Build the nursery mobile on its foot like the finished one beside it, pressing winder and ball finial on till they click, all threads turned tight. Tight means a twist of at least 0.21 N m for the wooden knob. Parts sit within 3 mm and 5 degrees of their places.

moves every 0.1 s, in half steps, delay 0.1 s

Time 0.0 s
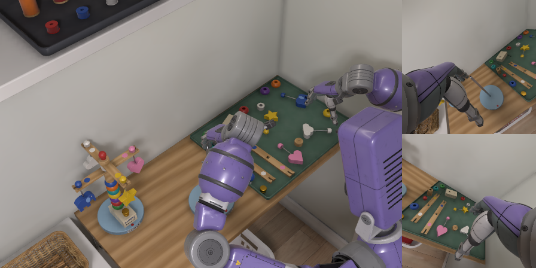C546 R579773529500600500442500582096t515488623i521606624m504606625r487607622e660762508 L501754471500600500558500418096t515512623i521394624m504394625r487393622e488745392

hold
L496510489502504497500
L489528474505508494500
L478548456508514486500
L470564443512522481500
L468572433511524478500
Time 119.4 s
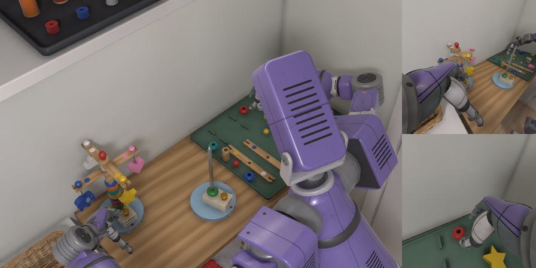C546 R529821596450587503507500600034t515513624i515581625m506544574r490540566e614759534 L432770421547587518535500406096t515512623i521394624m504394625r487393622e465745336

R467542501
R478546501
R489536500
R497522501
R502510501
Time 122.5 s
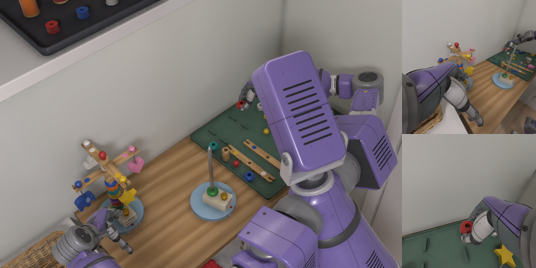C546 R519813585450587495490500600020t515522624i516570625m506544567r490540559e615757534 L432770421547587518535500406096t515512623i521394624m504394625r487393622e465745336

R475438414497462501500
R474438412499460502500
R476438412500460500500m500501499r500502499
R474440412498460499500e499482502
R474438412498460499500
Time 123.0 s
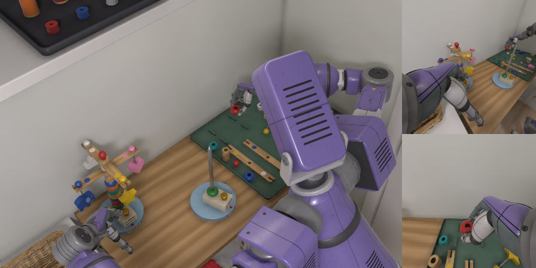C546 R512796559456587478454499589020t515522624i516570625m506544563r490542556e619752533 L432770421547587518535500406096t515512623i521394624m504394625r487393622e465745336

R474438412499462502500
R474440412498462499500t502512497
R473438413498462499500
R473438413500460500500
R475440414499462502500
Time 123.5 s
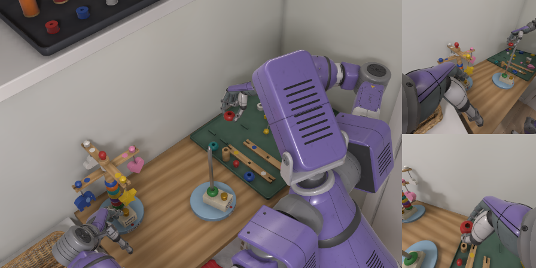C546 R506779535467587463426500567020t515522624i516570625m506545563r490543556e615749535 L432770421547587518535500406096t515512623i521394624m504394625r487393622e465745336

R474440412497462501500
R473442409498462499500e437488518
R468448409500466500500e429484516
R467456408500470500500
R467470417500476500500
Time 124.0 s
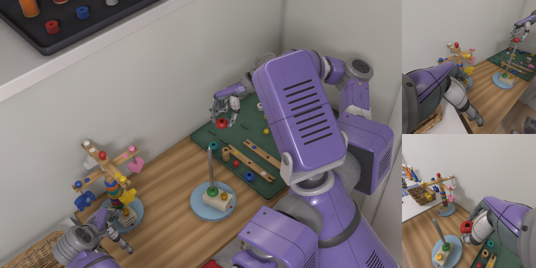C546 R500765513479587455409500541020t515522624i516570625m506545563r490543556e600747540 L432770421547587517535500406096t515512623i521394624m504394625r487393622e465745336

R467484426498482499500
R471494439498488499500
R474504451
R483506470499498502500
R490506483
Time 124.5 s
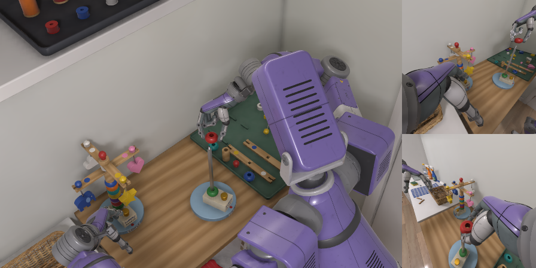C546 R491760493488587452403501525020t515522624i516570625m506545563r490543556e584746541 L432770421547587517535500406096t515512623i521394624m504394625r487393622e465745336

R494504493
R497502497
hold
hold
hold
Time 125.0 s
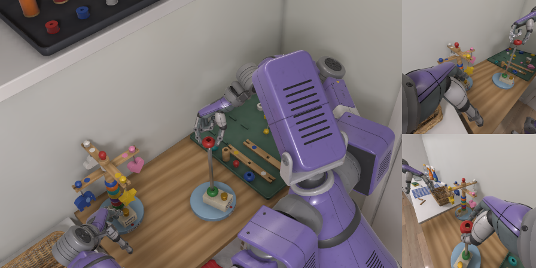C546 R489761490488587451403500525020t515522624i516570625m506545563r490543556e582747541 L432770421547587518535500406096t515512623i521394624m504394625r487393622e465745336

R500512500501500498500
R501526498504500495500
R501534498
R501538498e507506499
R500556500
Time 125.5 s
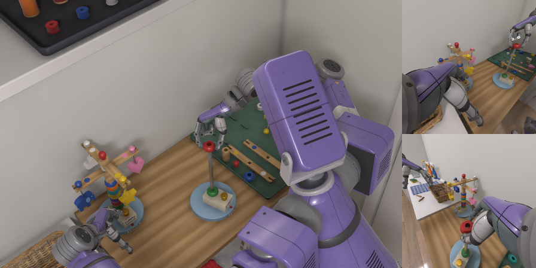C546 R489766490489588453403501524020t515522624i516570625m506545563r490543556e581748541 L432770421547587518535500406096t515512623i521394624m504394625r487393622e465745336

R500576500
R500596500t502512498i500489498
R500602500
R500608500
R500606500
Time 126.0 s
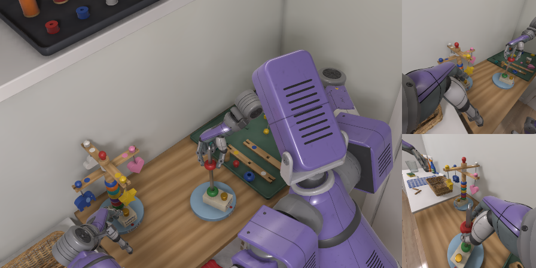C546 R489789490490588453403502524020t516522624i514570625m506545563r490543556e585757540 L432770421547587518535500406096t515512623i521394624m504394625r487393622e465745336

R500596500e510536493
R500588500
R502570501
R500556500
R500536500
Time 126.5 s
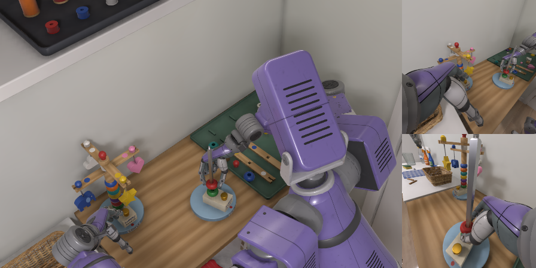C546 R490812490490588453403502524020t516522624i514570625m506545563r490543556e587767538 L432770421547587518535500406096t515512623i521394624m504394625r487393622e465745336

R500522500
R500510500
hold
Rt500511498i502489498
hold
Rt500509498i502491498
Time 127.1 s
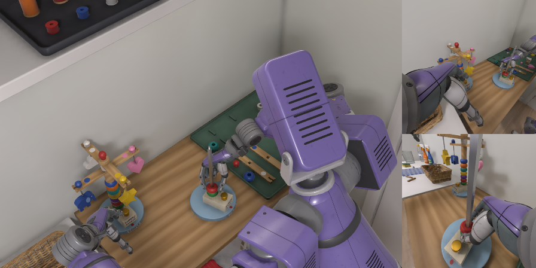C546 R489816490489588453403501525020t516522624i514570625m506545563r490543556e587770537 L432770421547587518535500406096t515512623i521394624m504394625r487393622e465745336

Rt500503500i500497500
Rt500499500i499500500
Rt500499500i499501500
Rt500498500i500502500
Rt500498500i500502500
Rt500495500i500506500m500500502r500499502
Rt500495500m500499506r500499505
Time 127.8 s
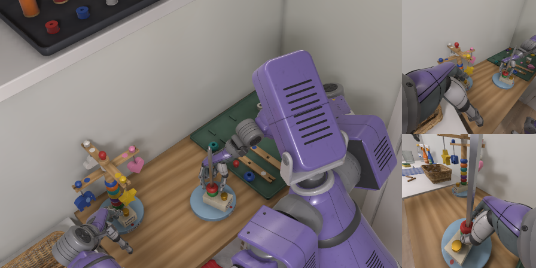C546 R489816490489588453403501525024t516520624i514573626m506545563r490543556e587770537 L432770421547587518535500406096t515512623i521394624m504394625r487393622e465745336

Ri501504500r500499505
Rt499498500m500500506r500499505
Rm500500506r500499505
Rr500499504
R500496504m500500503r500499503
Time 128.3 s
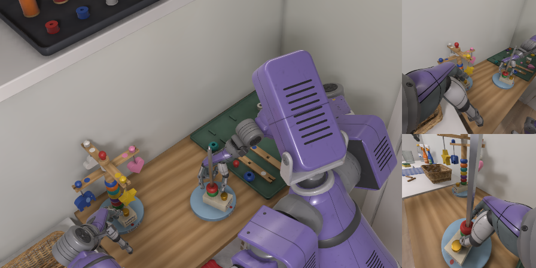C546 R489816490489588453403501525031t515515624i515578626m506544571r490541563e587770537 L432770421547587518535500406096t515512623i521394624m504394625r487393622e465745336

R505480518500502500500
R510462535500506500500
R519464555497516501500
R529480568496528500500
R536496571495536502500
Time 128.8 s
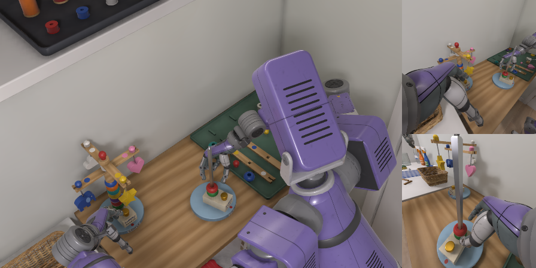C546 R491810497487587453405501530031t515515624i515578626m506544574r490540566e592766538 L432770421547587518535500406096t515512623i521394624m504394625r487393622e465745336

R537504569495538502500
R536508567497538503500
R535510564497538503500
R535508564496540505500
R536508567497540503500
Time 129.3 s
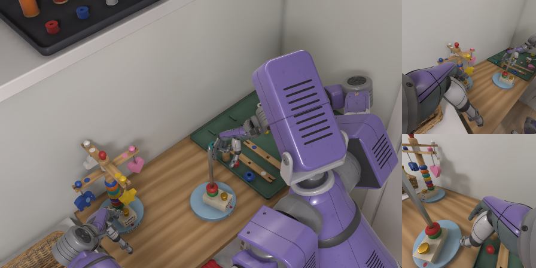C546 R500810513471585456418501557031t515515624i515578626m506544574r490540566e609762536 L432770421547587518535500406096t515512623i521394624m504394625r487393622e465745336

R534508566497540503500
R534510566496540505500
R535510564498538505500
R535510564498538504500
R533508563498540504500
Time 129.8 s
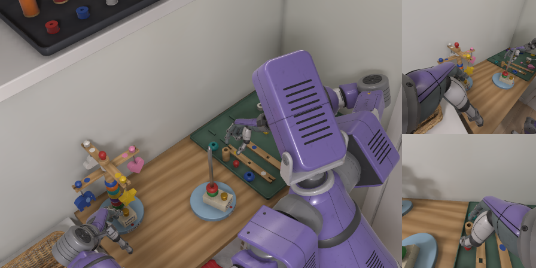C546 R509813533452582468446501584031t515515624i515579626m506544574r490540566e620758532 L432770421547587518535500406096t515512623i521394624m504394625r487393622e465745336

R535508564498540504500
R535508564499540506500
R535510564499540506500
R533510563500540504500
R533508563500540504500
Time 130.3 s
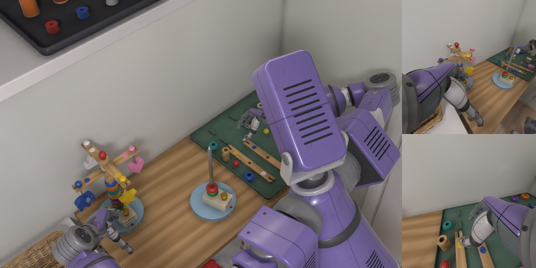C546 R517815548441579485476501597031t515515624i515579626m506544574r490540566e624755530 L432770421547587518535500406096t515512623i521394624m504394625r487393622e465745336

R532508565500540504500
R531510562500540504500
R533510563502540505500e491502505
R533510563502540505500
R530506564502540505500
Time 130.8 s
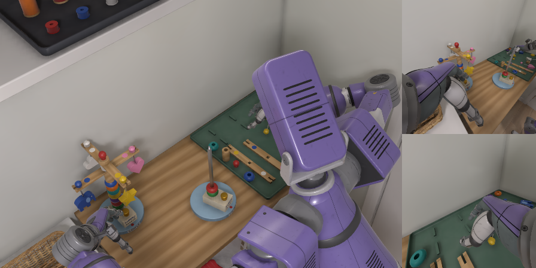C546 R527817568436576510515501599031t515515624i515579626m506544574r490540566e624756530 L432770421547587518535500406096t515512623i521394624m504394625r487393622e465745336

R531510562502540505500
R531510562502540505500
R532508565503540503500
R529508561503540503500
R529508561503540503500
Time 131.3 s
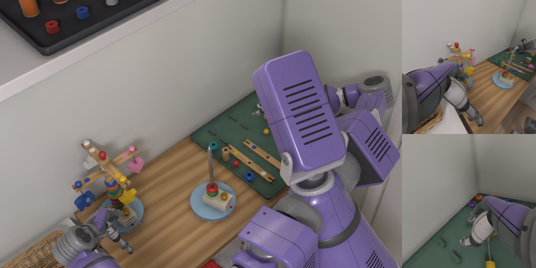C546 R536819585440573534550501587031t515515624i515579626m506544574r490540566e620760531 L432770421547587518535500406096t515512623i521394624m504394625r487393622e465745336

R529510561505540504500
R529510563505540504500
R529510563505540502500
R529508563504538502500
R526506555504534502500
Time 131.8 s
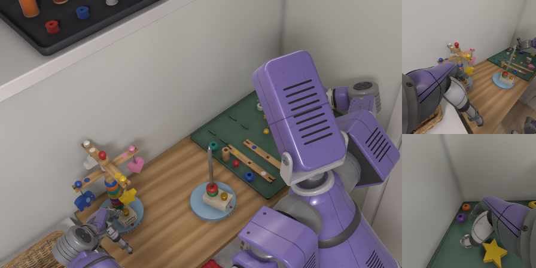C546 R544822603454569556577500563031t515515624i515579626m506544574r490540566e612767533 L432770421547587518535500406096t515512623i521394624m504394625r487393622e465745336

R521504547504530502500e462514507
R514506533504522502500
R509502519502512501500
R505502509
R501500503502502501500
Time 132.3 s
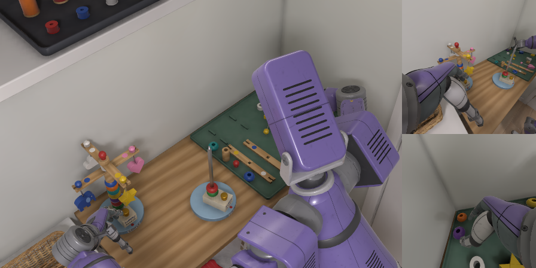C546 R550823614467567566590500544031t515515624i515579626m506544574r490540566e604771535 L432770421547587518535500406096t515512623i521394624m504394625r487393622e465745336

R499500502
hold
hold
hold
R493506515
R484514530
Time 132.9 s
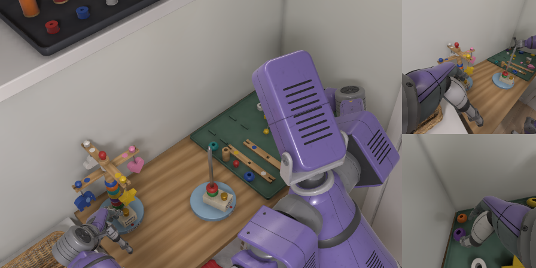C546 R550823615467567567590500543031t515515624i515579626m506544574r490540566e603771535 L432770421547587518535500406096t515512623i521394624m504394625r487393622e465745336

R478522539498500499500
R479526537
R487530525
R495530511
R499524502
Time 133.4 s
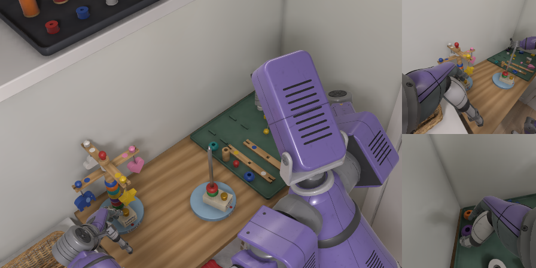C546 R546828622468568566590500543031t515515624i515579626m506544574r490540566e593775535 L432770421547587518535500406096t515512623i521394624m504394625r487393622e465745336

R500514500
hold
R500502500
hold
hold
hold
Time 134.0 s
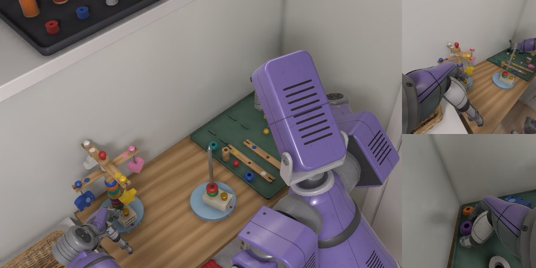C546 R545832623468567567590500543031t515515624i515579626m506544574r490540566e592777534 L432770421547587518535500406096t515512623i521394624m504394625r487393622e465745336

Rt500505500i500494500
hold
Rt500505500i500494500
Rt500504500i500494500
Rt500504500i500494500
Rt500499500i500498500
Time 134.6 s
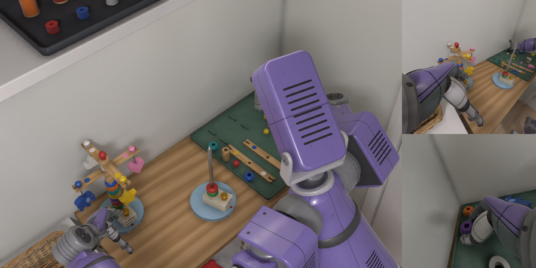C546 R545832623468567567590500543022t515520625i515571626m506544574r490540566e592777534 L432770421547587518535500406096t515512623i521394624m504394625r487393622e465745336

Rt500504499i500495499
Rt500509498i501491498m500500497r500500497
Rt501513498i502489497
Rm500500497r500500497
R500486500t501513498i501488497m500500497r500500497
R498460499m500500497
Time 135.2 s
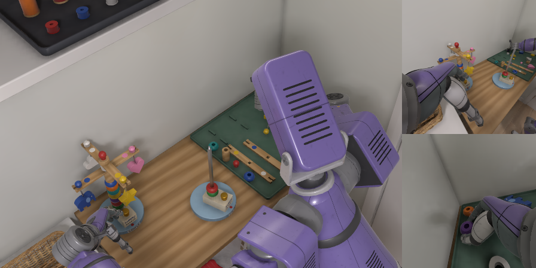C546 R545832623468567567590500543020t515521624i516569625m506544571r490540563e592777534 L432770421547587518535500406096t515512623i521394624m504394625r487393622e465745336

R493436486501494498500m500500497r500500497
R480424461500482500500e553456508
R470424440500470500500m500500497r500501497
R463432426500464500500
R458438422500460500500
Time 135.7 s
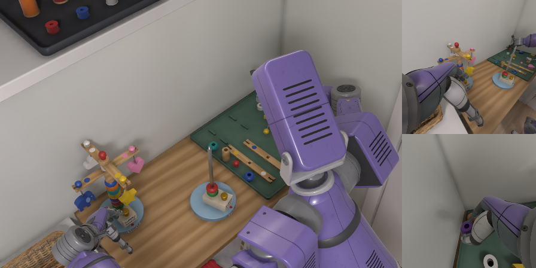C546 R541816616460567563584500554020t515521624i515569625m507544567r490541559e602769536 L432770421547587518535500406096t515512623i521394624m504394625r487393622e465745336

R455438419500458500500m500501497r500501498
R455440419500458500500
R454440418499458502500
R455438419497458501500
R455440419498458499500
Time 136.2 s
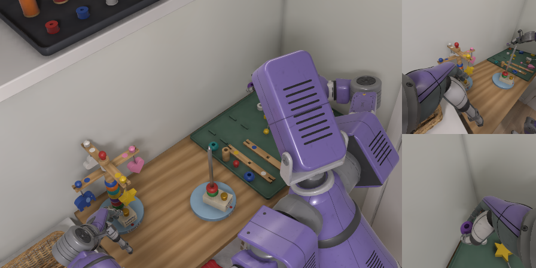C546 R529800595441567545560499580021t515521624i515569625m507545563r490542556e614760534 L432770421547587518535500406096t515512623i521394624m504394625r487393622e465745336

R456440421500460500500
R454440422499460502500
R454438422499460502500
R455440420500460500500
R456440423500460500500e499482502
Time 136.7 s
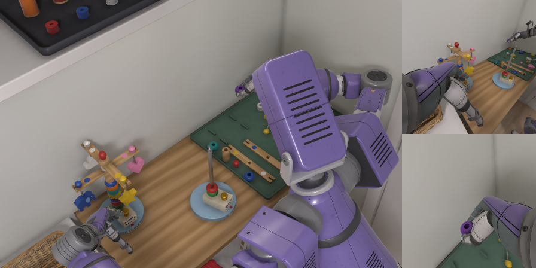C546 R517784572429567521528500596021t515521624i515569625m507545563r490542556e619754533 L432770421547587518535500406096t515512623i521394624m504394625r487393622e465745336

R454440422498460499500e493484506
R455440425500460500500
R453438420499458502500
R453438420499458502500
R456442423500460500500
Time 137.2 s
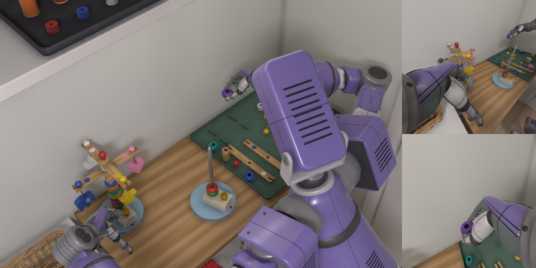C546 R506770553426567497495499600021t515521624i515569625m507545563r490542556e616752534 L432770421547587517535500406096t515512623i521394624m504394625r487393622e465745336

R457448424500460500500
R462458424498460499500
R467470426497460501500e467494509
R474478427499462502500
R478486427500462500500
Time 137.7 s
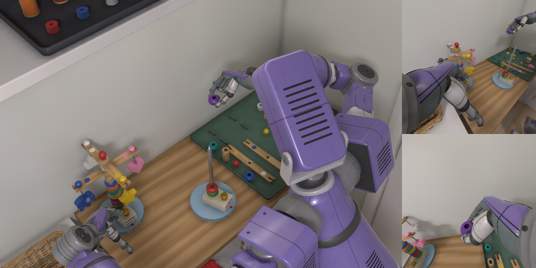C546 R494756529433567468456500590021t515521624i515569625m507545563r490542556e606751538 L432770421547587517535500406096t515512623i521394624m504394625r487393622e465745336

R483496426500460500500
R484502427500460500500
R488508429499460502500
R491516426497460501500
R496522430498462499500
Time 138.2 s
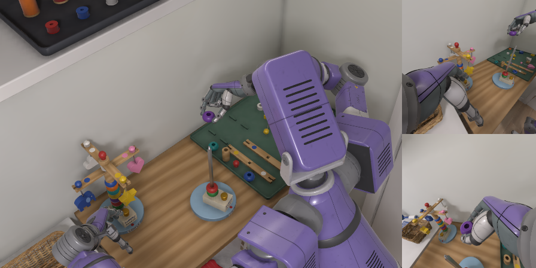C546 R490755509449567446427500569021t515521624i515569625m507545563r490542556e599753540 L432770421547587518535500406096t515512623i521394624m504394625r487393622e465745336

R498522436500464500500
R499520443500468500500
R499516458500476500500
R499512473500486500500
R499508487500492500500
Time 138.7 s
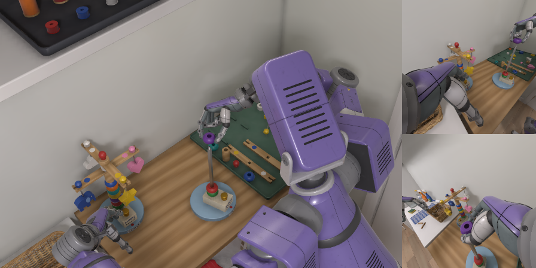C546 R490760493467567434410500544021t515521624i515569625m507545563r490542556e593757540 L432770421547587518535500406096t515512623i521394624m504394625r487393622e465745336

hold
R499500497
hold
R500500500
hold
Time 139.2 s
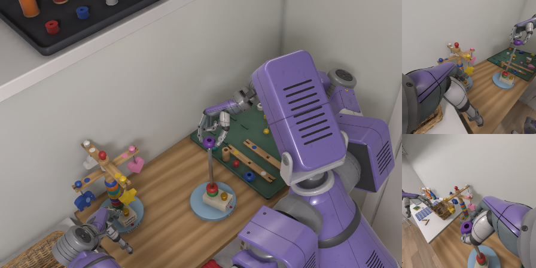C546 R490761491470567432409500541021t515521624i515569625m507545563r490542556e592758540 L432770421547587518535500406096t515512623i521394624m504394625r487393622e465745336

hold
hold
R498512499500500496500e499496502
R496524498501500494500
R498530499
R500534500
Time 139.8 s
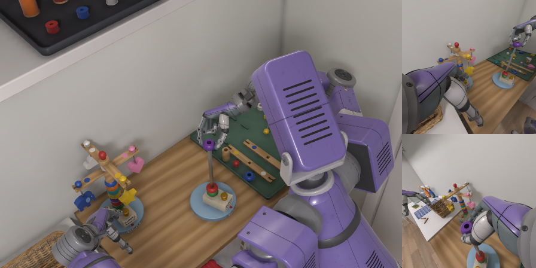C546 R489764490471568432409502541021t515521624i515569625m507545563r490542556e592757540 L432770421547587518535500406096t515512623i521394624m504394625r487393622e465745336

R500552500
R500568500
R500586500
R500594500
R502598501
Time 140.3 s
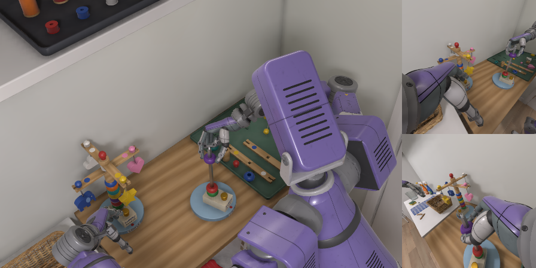C546 R489782490472568432409502541021t515521624i515569625m507545563r490542556e595764539 L432770421547587518535500406096t515512623i521394624m504394625r487393622e465745336

R502598501e514530489
R500586500
R500580500
R500562500
R500548500
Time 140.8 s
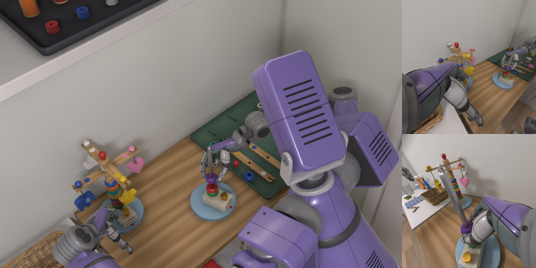C546 R489805490471568432409502541021t515521624i515569625m507545563r490542556e597772536 L432770421547587518535500406096t515512623i521394624m504394625r487393622e465745336

R500532500
R500520500
R500508500
hold
hold
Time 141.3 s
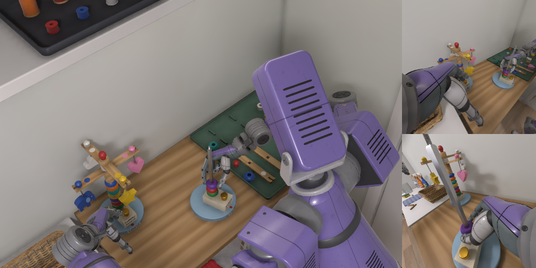C546 R489811490471568433409502541021t515521624i515569625m507545563r490542556e598775534 L432770421547587518535500406096t515512623i521394624m504394625r487393622e465745336

Rt501506499i501494499
Rt500499500i500499500
Ri500501500
Rt500499500i500502500
Rt500498500i500502500
Rt500497500i500502500
Rt500492500i500509500m500499504r500499504
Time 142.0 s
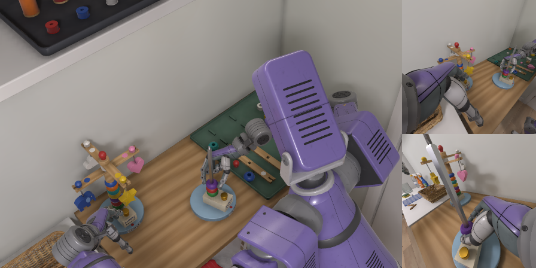C546 R489811490471568433409502541024t515519624i515572625m507545563r490542556e598775534 L432770421547587518535500406096t515512623i521394624m504394625r487393622e465745336

Rt500495500m500499506r500498506
Rm500500506r500498506
Rm500500506r500499506
Rm500500505
Rm500499504r500500503
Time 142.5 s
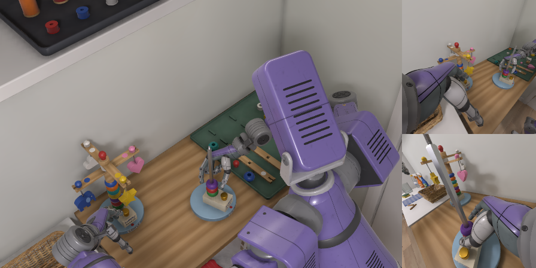C546 R489811490471568433409502541034t515513624i515580625m507544570r490540563e598775534 L432770421547587518535500406096t515512623i521394624m504394625r487393622e465745336

R506492511
R514478533500498500500
R528474550501490498500
R542484558503478497500
R550494560504468500500
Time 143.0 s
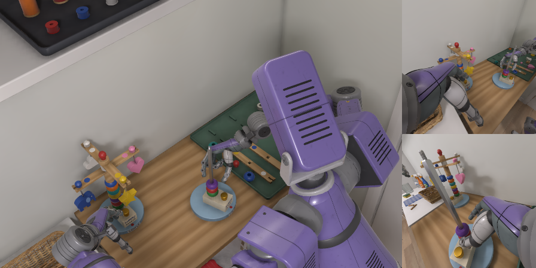C546 R493807496474568432408503538034t515513624i515581625m507543574r490540566e601770535 L432770421547587518535500406096t515512623i521394624m504394625r487393622e465745336

R552500556504462500500
R554506551503458499500
R552508545504458500500
R552508545504460502500
R553508548504460502500
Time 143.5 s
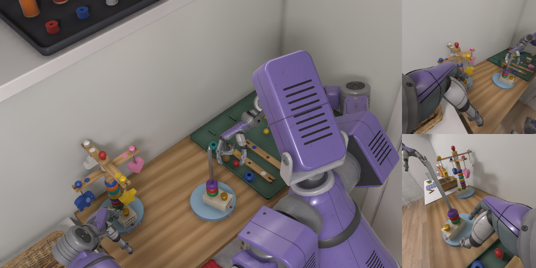C546 R507808510497571430400503507034t515513624i515581625m507543574r490540566e606767535 L432770421547587518535500406096t515512623i521394624m504394625r487393622e465745336

R551510547504460500500
R551510547506460501500
R552510545506460501500e478498505
R554508546504458502500e475496506
R554510546504458502500
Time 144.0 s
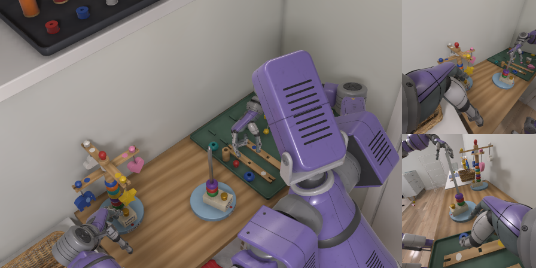C546 R522810523520574436404501472034t515513624i515581625m507543574r490540566e603768536 L432770421547587518535500406096t515512623i521394624m504394625r487393622e465745336

R552510545505460502500
R551510547505460502500
R554510546506458501500
R554510546504460500500
R554510546504460502500
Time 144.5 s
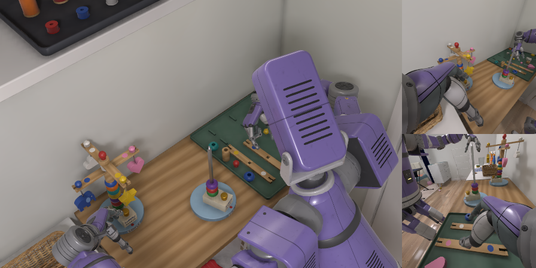C546 R537813536539577450421500439034t515513624i515581625m507543574r490540566e596768537 L432770421547587518535500406096t515512623i521394624m504394625r487393622e465745336

R554510546503458503500
R555510544505458502500e480484506
R555512544505460502500e483466510
R556510547505460504500e484452512
R554510546503460503500e483452510
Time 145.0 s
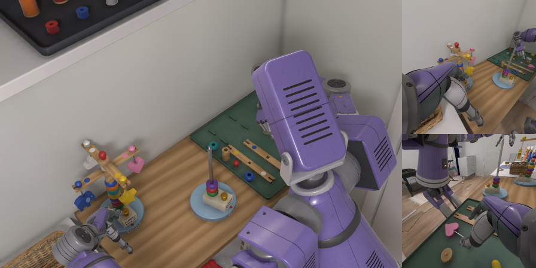C546 R552815548552580469447501415034t515513624i515581625m507543574r490540566e590765539 L432770421547587518535500406096t515512623i521394624m504394625r487393622e465745336

R555510544503460503500e483460510
R558508546502458505500e488468508
R558508546500460504500e492476503
R558510546500460504500e497486503
R558510548500458504500e502488501
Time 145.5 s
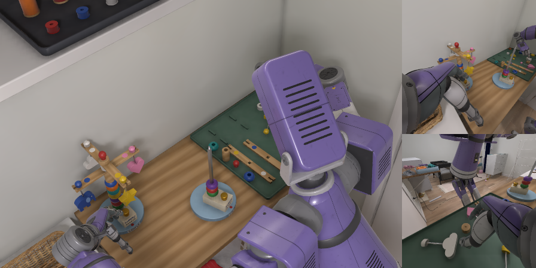C546 R566817559555582487477500403034t515513624i515581625m507543574r490540566e587755541 L432770421547587518535500406096t515512623i521394624m504394625r487393622e465745336

R557510545500460504500e509490500
R557508545500460504500
R557508545500460504500
R557510545500460504500
R554508542500464504500
